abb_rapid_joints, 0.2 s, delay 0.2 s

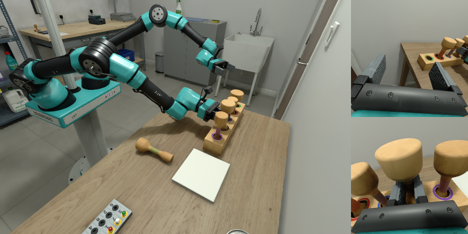R joints -10 69 72 -151 51 -38, 927 -32 103, 97 -19 -12, -19 -98 -1, 19. L joints 19 47 69 100 41 47, 844 363 159, 89 -44 -9, -44 -90 0, 94. Camera 980 -654 524, -33 74 -59, 90 42 4
T_ROB_R: MoveAbsJ [-9.9,68.5,71.7,-150.5,50.9,-37.7], vmax, fine, tool0;
T_ROB_R: g_MoveTo 19.5;
T_ROB_L: MoveAbsJ [19.2,47.2,69.2,99.6,41.4,47.0], vmax, fine, tool0;
T_ROB_L: g_MoveTo 93.7;

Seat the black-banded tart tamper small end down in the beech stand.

T_ROB_R: MoveAbsJ [-9.3,70.1,71.1,-151.7,51.6,-36.6], vmax, fine, tool0;
T_ROB_R: g_MoveTo 1.4;
